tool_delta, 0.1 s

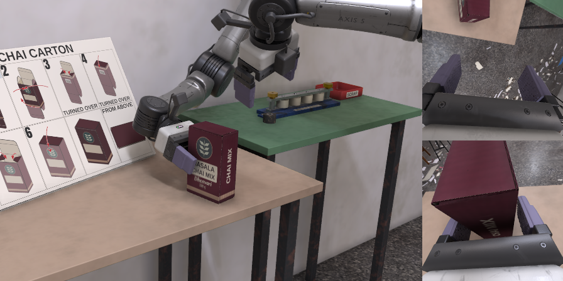R -2 405 1096, 70 33 -64, -67 -1 -74, 74. L 104 212 975, 3 86 51, 72 -37 59, 94. Base. Camera 1277, 1 31 95, 100 -4 0

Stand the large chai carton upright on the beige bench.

R513500462500499500520 L500500500500500500500 B500500500
